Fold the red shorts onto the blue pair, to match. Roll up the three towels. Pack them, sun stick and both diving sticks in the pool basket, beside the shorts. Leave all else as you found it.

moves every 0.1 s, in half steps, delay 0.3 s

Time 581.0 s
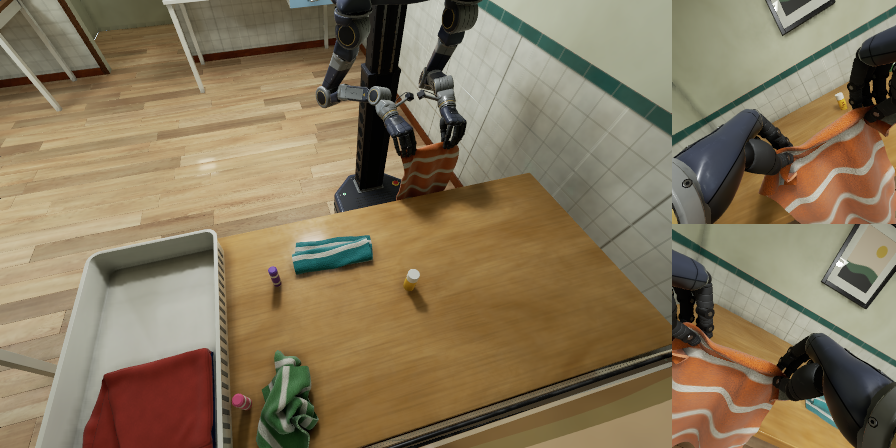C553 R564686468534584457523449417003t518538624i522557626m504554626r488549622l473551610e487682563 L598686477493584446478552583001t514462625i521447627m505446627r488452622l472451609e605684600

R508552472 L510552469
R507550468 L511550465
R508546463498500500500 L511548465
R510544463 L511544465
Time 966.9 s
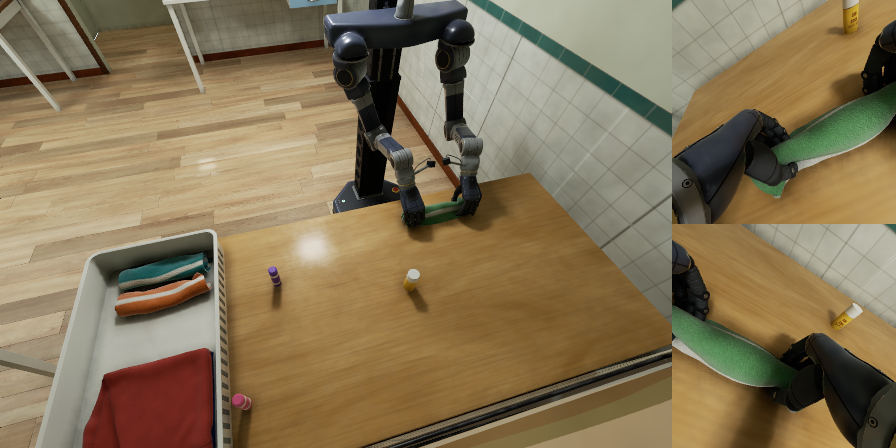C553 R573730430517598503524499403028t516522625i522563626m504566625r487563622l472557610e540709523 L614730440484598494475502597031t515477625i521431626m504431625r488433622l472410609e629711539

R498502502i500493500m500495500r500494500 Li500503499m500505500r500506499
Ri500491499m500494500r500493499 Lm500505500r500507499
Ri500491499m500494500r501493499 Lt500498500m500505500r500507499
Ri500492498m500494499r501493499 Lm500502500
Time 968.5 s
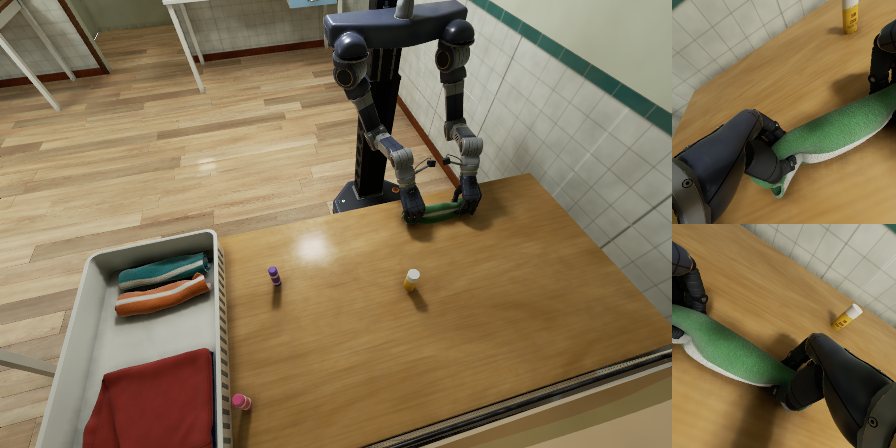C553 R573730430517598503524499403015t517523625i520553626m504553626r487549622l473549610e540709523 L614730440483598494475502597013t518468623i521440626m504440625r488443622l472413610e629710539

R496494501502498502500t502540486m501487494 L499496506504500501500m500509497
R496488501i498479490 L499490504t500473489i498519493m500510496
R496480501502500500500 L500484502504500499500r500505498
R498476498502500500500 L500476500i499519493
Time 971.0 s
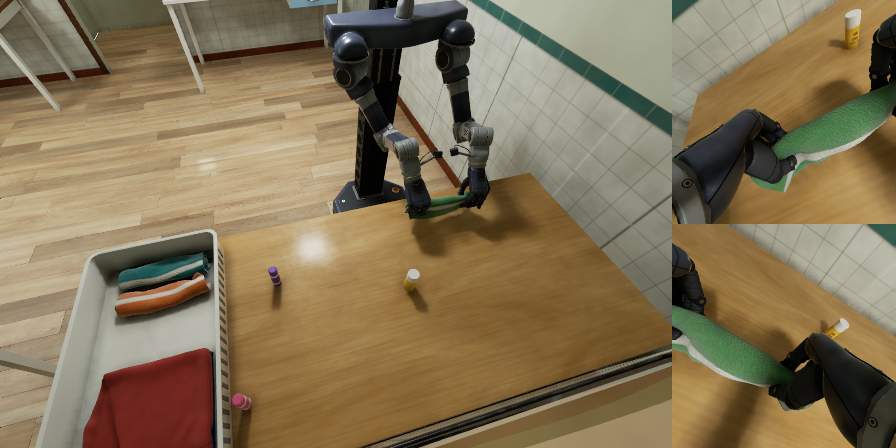C553 R573713425516598508526503403013t518523625i521552626m506551626r488548622l473549610e551700511 L614714436482598499475496597012t518468623i523441626m504442625r487444622l472412610e636702525

R502460481e521466467 L502460481
R502460479e522464469 L502458481
R502460479502500500500r500496498 L502458481
R502458479 L502458479500500500500
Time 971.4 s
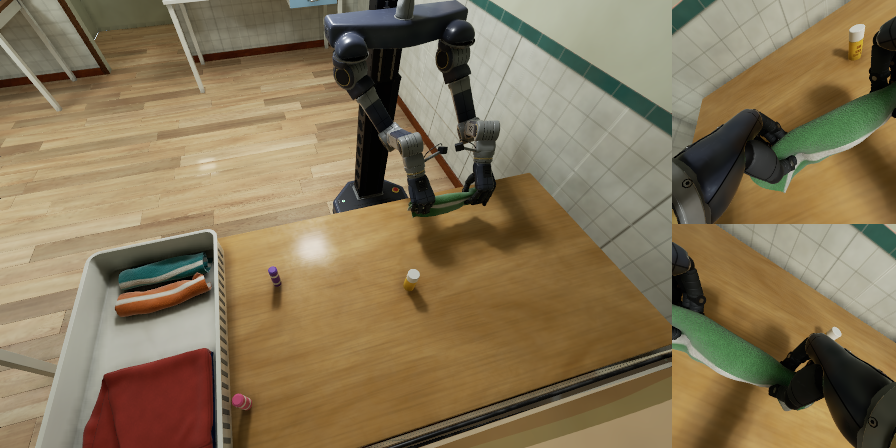C553 R574705420515598509526505404013t518523625i521552626m506551626r488548622l473549610e555693505 L615705431482598501474494596012t518468623i523442626m504442625r487444622l472412610e637696518

R502458479502500500500 L501460477502500500500
R501458477r501495498 L501460477
R501462477 L501460477t501472489
R499476488 L501474487
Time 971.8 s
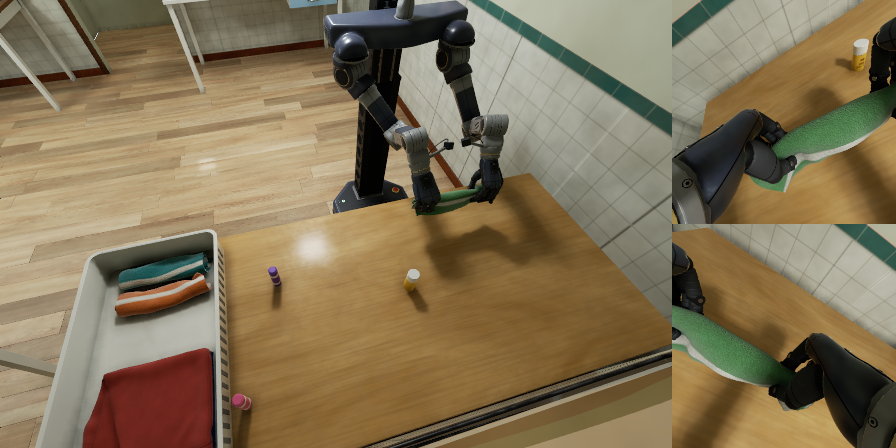C553 R575696415515598510526506404013t518523625i521552626m506551626r487548622l473549610e558686498 L616696426482598501474494596012t518468623i523442626m504442625r487444622l472412610e638689510

L500490498500500500500m500509496
R498498502500500502500
hold
hold
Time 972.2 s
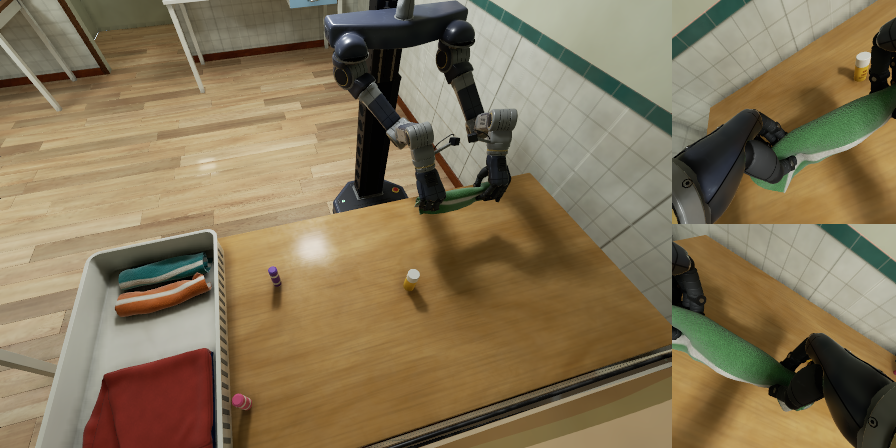C553 R575690411515598511526507404013t518523625i521552626m506551626r487547622l473549610e559681494 L616690422482598502474493596012t518469624i523442626m504442625r487444622l472412610e638684506

hold
hold
hold
R498500502
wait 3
B500499500
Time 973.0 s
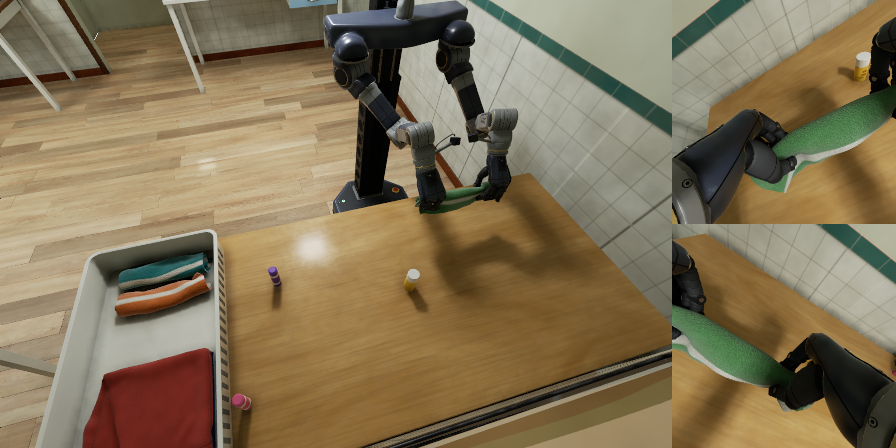C553 R575690411514598511526507404013t518523625i521552626m506551626r487547622l473549610e559681494 L616690422482598502474493596012t518469624i523442626m504442625r487444622l472412610e638684506

B500496500
B501491500
B502486500
B502481500
B502476499
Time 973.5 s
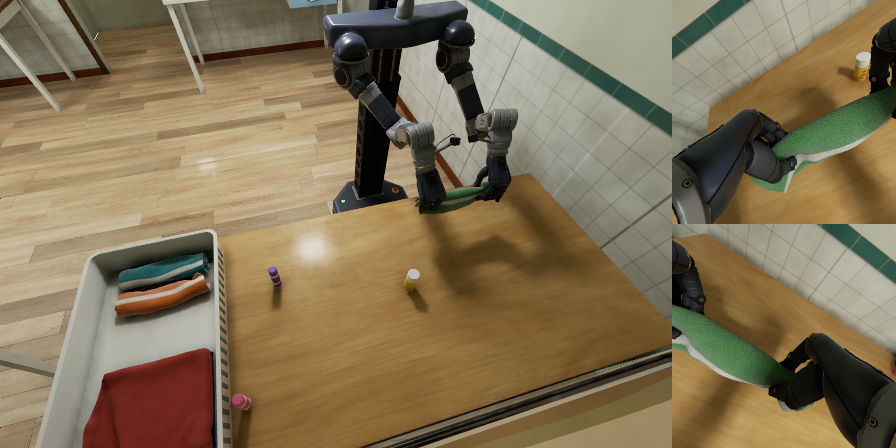C553 R575690411514598511526507404013t518523625i521552626m506551626r487547622l473549610e557681493 L615690422482598502474493596012t518469624i523442626m504442625r487444622l472412610e636684506

B503472499
B503468500
B503464500
B504460500
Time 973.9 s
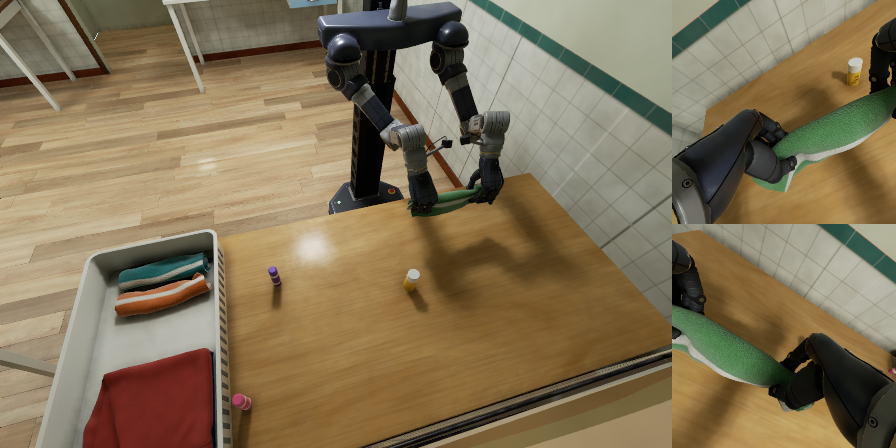C553 R566690407514598511526507404013t518523625i521552626m506551626r487547622l473549610e547681489 L606690418482598502474493596012t518469624i523442626m504442625r487444622l472412610e626684502

B505456499
B505452499
B505448499
B505445500
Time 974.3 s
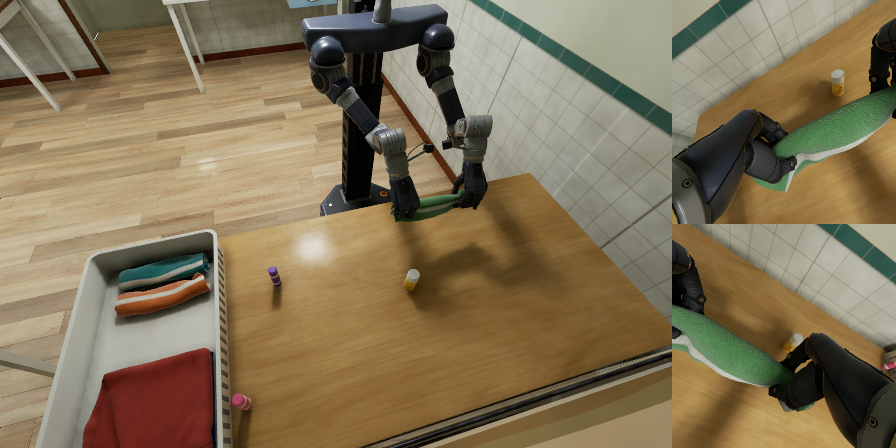C553 R550690402514598511526507404013t518523625i521552626m506551626r487547622l473549610e531681483 L591690413482598502474493596012t518469624i523442626m504442625r487444622l472412610e610684495

B506443500
B506440499
B506437499
B506434499
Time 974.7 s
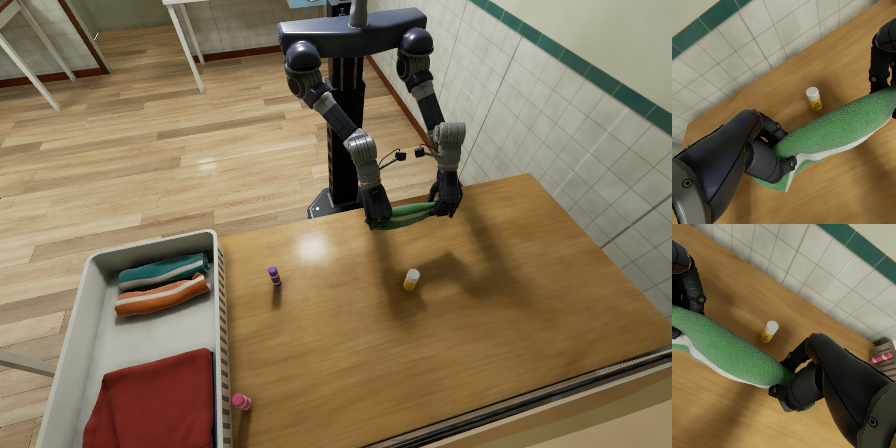C553 R527690393514598511526507404013t518523625i521552626m506551626r487547622l473549610e508681474 L568690404482598502474493596012t518469624i523442626m504442625r487444622l472412610e587684487

Lm501509496 B507433499
B507431499
B507430499
B507428500
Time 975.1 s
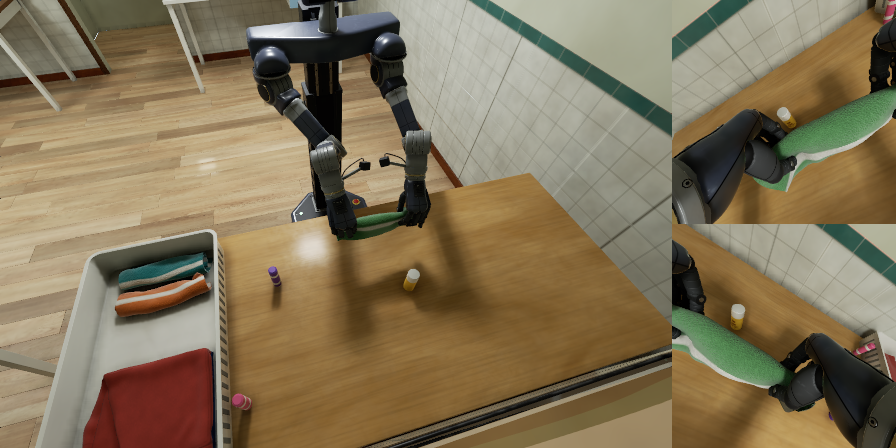C553 R500690383514598511525507404013t518523625i521552626m506551626r487547622l473549610e480681464 L541690393482598502474493596012t518469624i523442626m504442625r487444622l472412610e560684476

B507428500
B507427499
B507427499
B507427499
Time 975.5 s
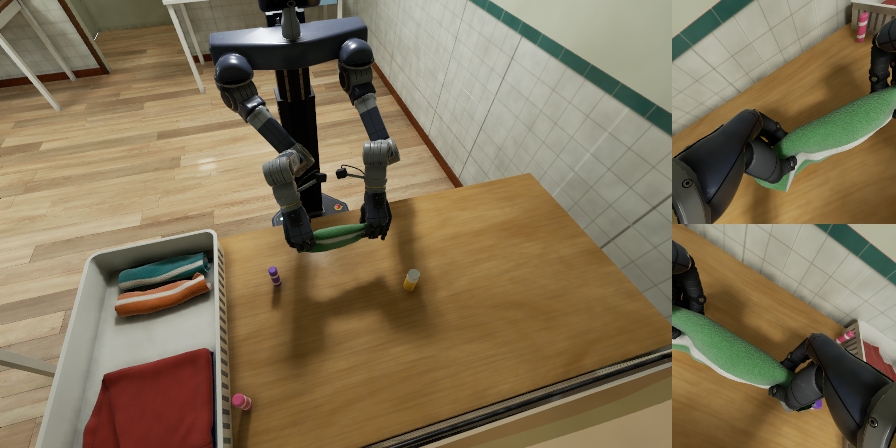C553 R470690371514598511525507404013t518523625i521552626m506551626r487547622l473549610e450681452 L511690382482598502475493596012t518469624i523442626m504442625r487444622l472412610e529684464

B507428499
B507429499
B507430499
B507431499
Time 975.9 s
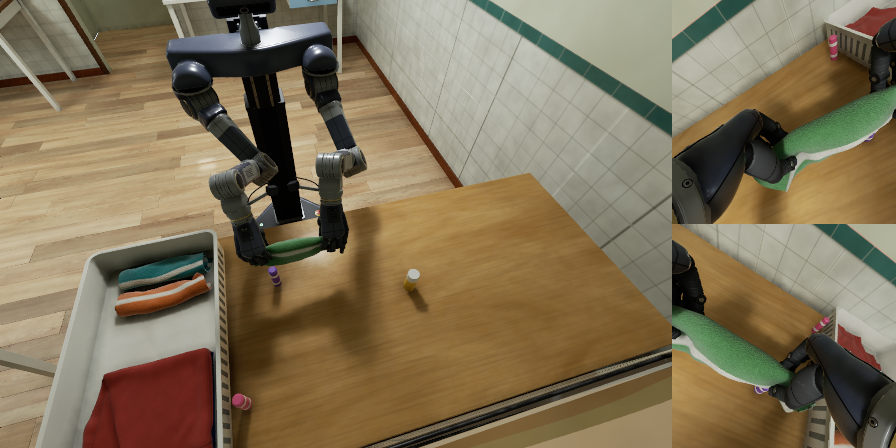C553 R439690360515598511525507403013t518523625i521552626m506551626r487547622l473549610e419681441 L479690370482598502475493597012t518469624i523442626m504442625r487444622l472412610e499684453

B507433499
B507435500
B506437500
B506440499
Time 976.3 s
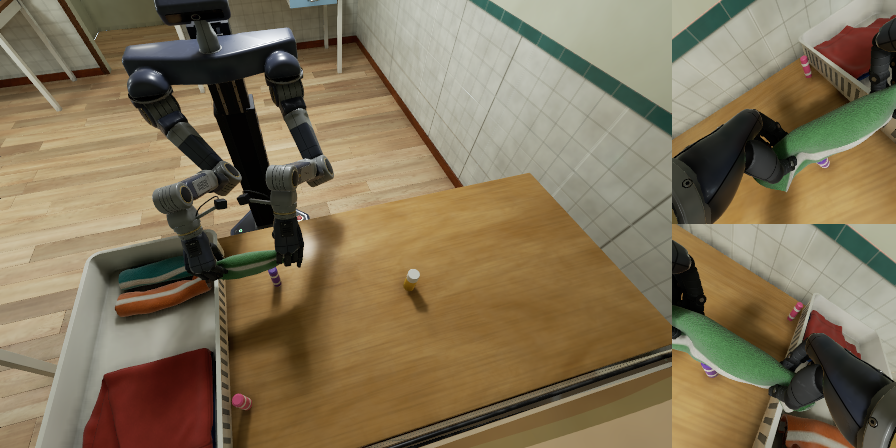C553 R409690349515598511525507403013t518523625i521552626m506551626r487547622l473549610e390681430 L450690359482598503475493597012t518469624i523442626m504442625r487444622l472412610e469684442

B506443499
B505445499
B505448499
B505453500
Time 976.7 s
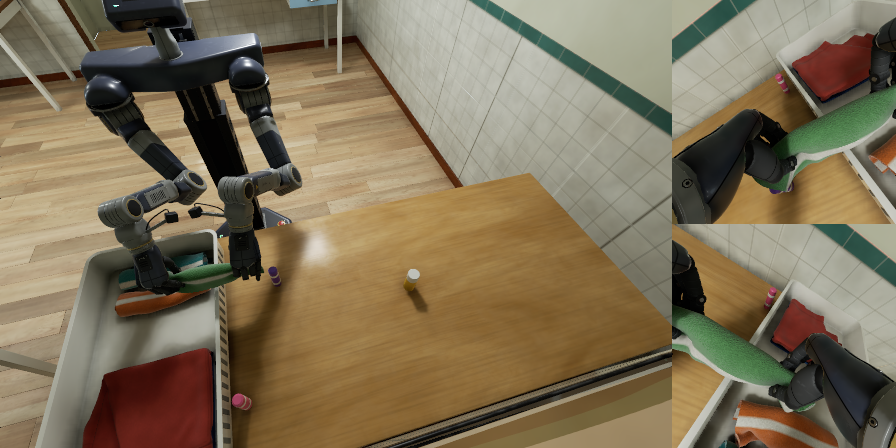C553 R382690339515598511525507403013t518523625i521552626m506551626r487547622l473549610e364681420 L423690349482598503475493597012t518469624i523442626m504442625r487444622l472412610e444684432

B504457500
B504460499
B504464499
Li497518493 B503468500
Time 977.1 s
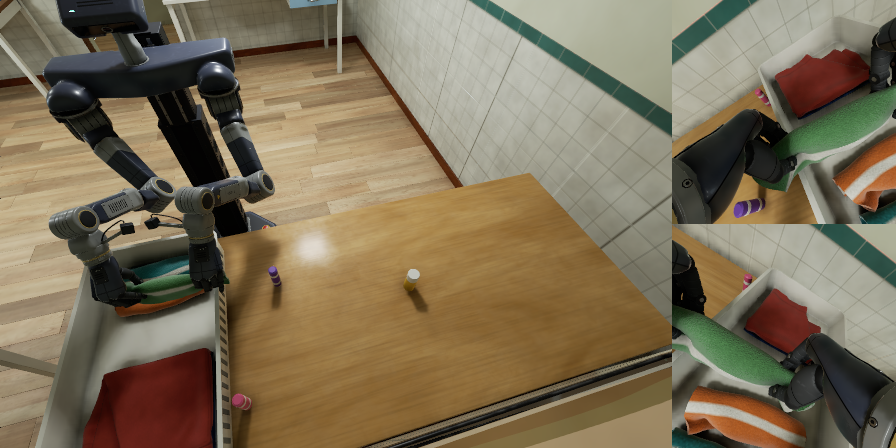C553 R361690331515598511525507403013t518523625i521552626m506551626r487547622l473549610e344681413 L402690341482598503475493597012t518469624i523442626m504442625r487444622l472412610e423684424

B502472500
B502477500
Lt501471488i498519492 B502482500
B502486500
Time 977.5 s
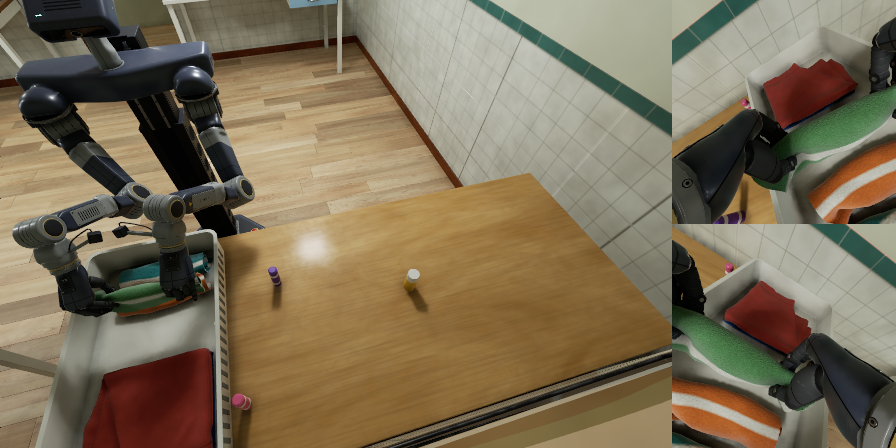C553 R346690325515598511524507403013t518523625i521552626m506551626r487547622l473549610e330681408 L387690336482598503476493597012t518469624i522441626m504442625r487444622l472412610e409684419

B501491500
hold
hold
hold
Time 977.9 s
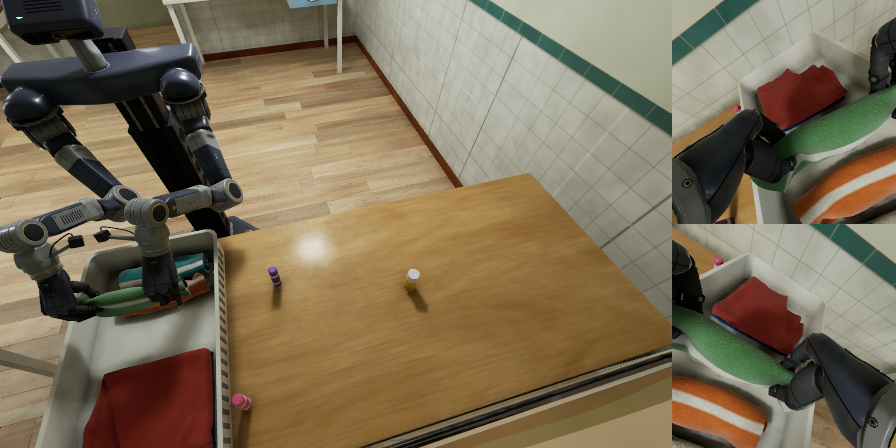C553 R339690323515598511524507403013t518523625i521552626m506551626r487547622l473549610e324681406 L380690333482598503476493597012t517469624i519441626m504442625r487444622l472412610e403684417

hold
hold
hold
hold
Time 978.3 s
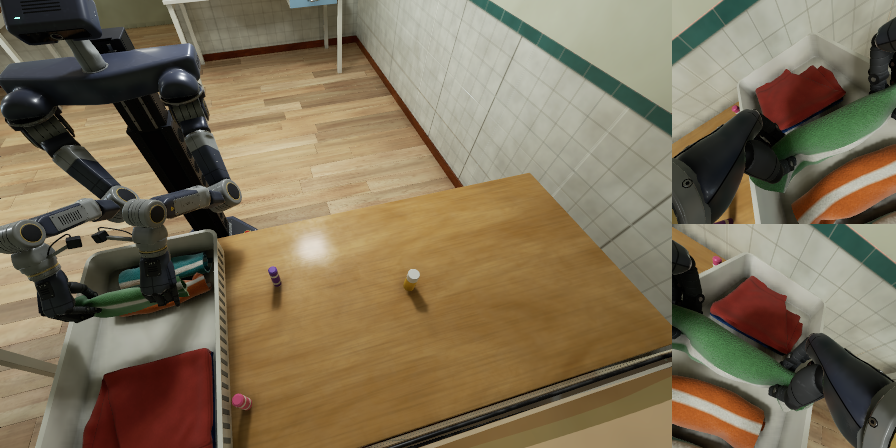C553 R339690323515598511524507403013t518523625i521552626m506551626r487547622l473549610e324681406 L380690334482598502476493597012t517469624i519441626m504442625r487444622l472412610e403684417

hold
R504524499500498500500 L505524503500498500500
R507548496 L507550503500496500500
R509556496500498500500 L508558500500496500500
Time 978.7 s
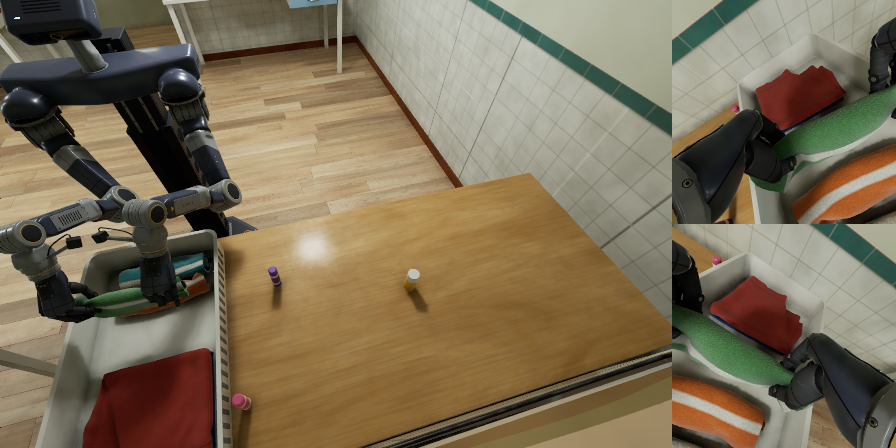C553 R339690323515598511524507403013t518523625i521552626m506551626r487547622l473549610e324681406 L380690333482598503476493597012t517469624i519441626m504442625r487444622l472412610e403684417

R507554496500496500500 L506554501500496500500
R503552497 L504552501500496500500
R502548498500498498500 L502548502
R500548498 L502546500500498500500
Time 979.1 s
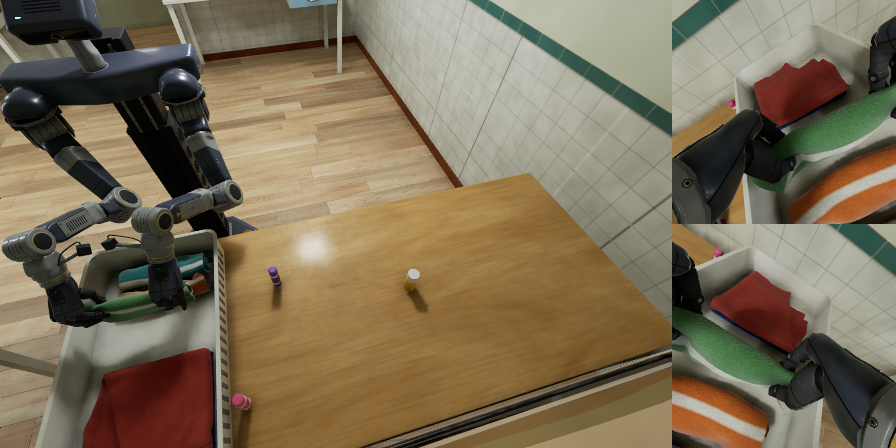C553 R341700322514598511526507404013t518523625i521552626m506551626r487547622l473549610e321686408 L381700333482598502474493596012t517469624i519441626m504442625r487444622l472412610e402691422

R500546498 L502546500
R498544498 L500544500
R498542500 L500542500
R498534500 L500536500
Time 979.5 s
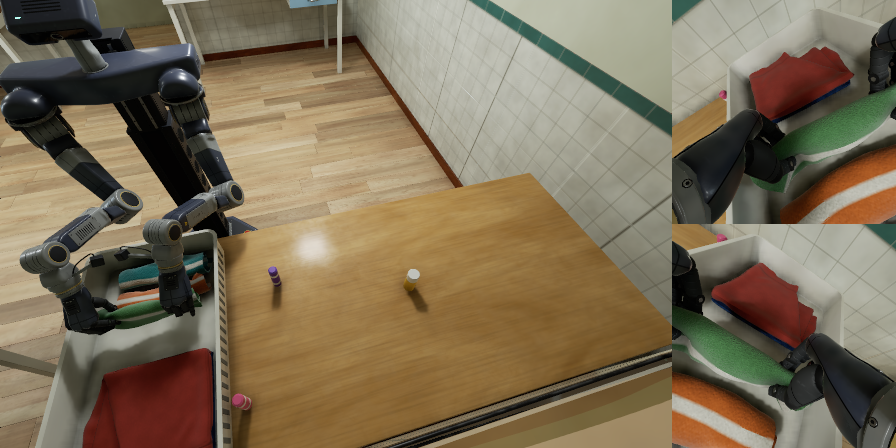C553 R342711321515598511528507404013t518523625i521552626m506551626r487547622l473549610e319691411 L382711333481598502472493596012t517469624i519441626m504442625r487444622l472412610e401695426

R498530502 L500530502
R497526505e499504506 L499526506
R495524507 L498524509
R496516509 L498514511
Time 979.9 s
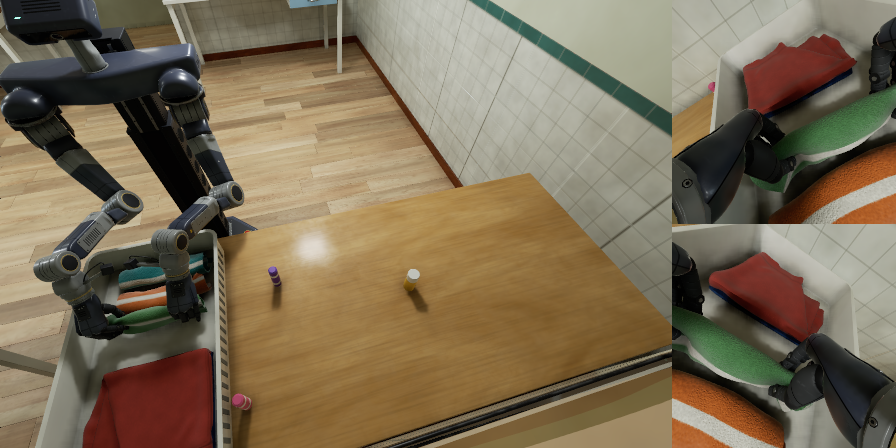C553 R342720320515598511528507404013t518523625i521552626m506551626r487547622l473549610e317694412 L382720332481598502472493596012t517469624i519441626m504442625r487444622l472412610e400698428

R494508511 L497508513
R495502515 L497504513
R494502518 L496502517
R492500518 L494502520
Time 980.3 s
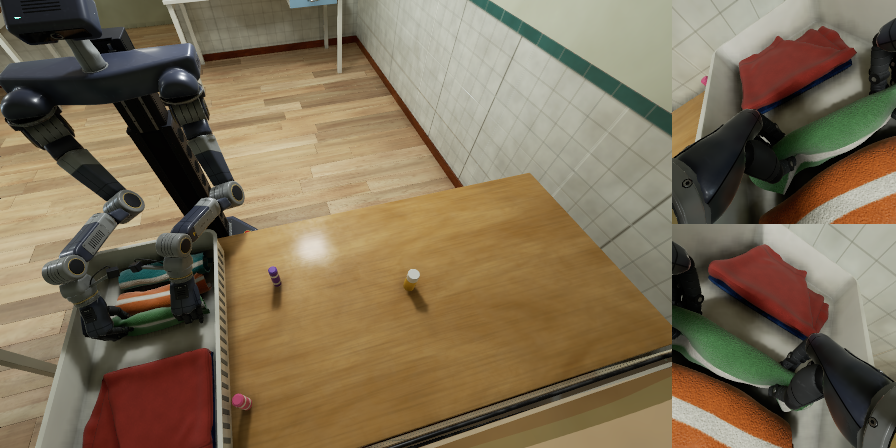C553 R341725322515598511528507404013t518523625i521552626m506551626r487547622l473549610e316695415 L382725334481598502472493596012t517469624i519441626m504442625r487444622l472412610e399700431

R492500520 L494500520
R494500520 L494500522e505506511
R494498520 L496500519
R494498520 L496498517
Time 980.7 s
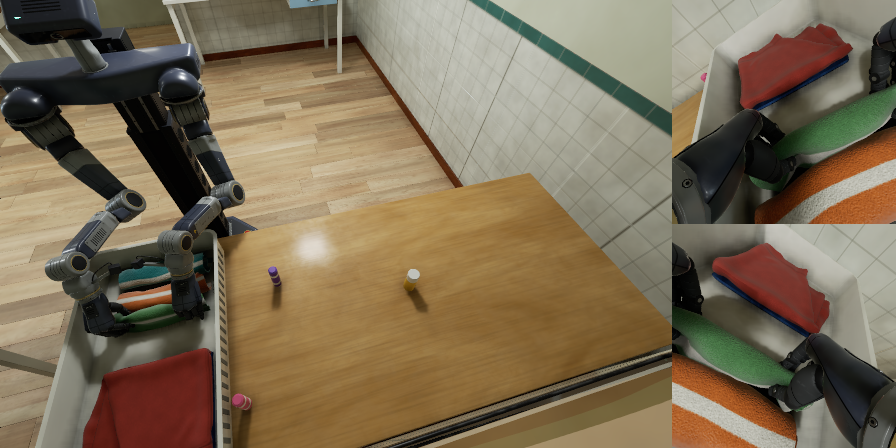C553 R340726325515598511528506404013t518523625i521552626m506551626r487547622l473549610e315698418 L381726337481598502472493596012t517469624i519441626m504442625r487444622l472412610e398702434

R494498518 L494498520
R494498518 L496498519
R492498518 L496498517
R494498518 L496498517
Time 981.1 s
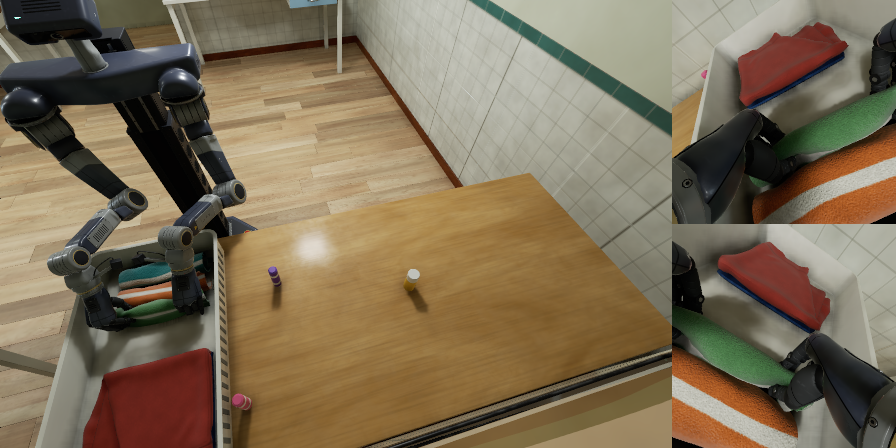C553 R339726329515598511528506404013t518523625i521552626m506551626r487547622l473549610e314700421 L379726341481598502472493596012t517469624i519441626m504442625r487444622l472412610e399704437

R494498518 L496500519
R492500520 L496500519
R494500518 L496500517
R494498511 L496498511
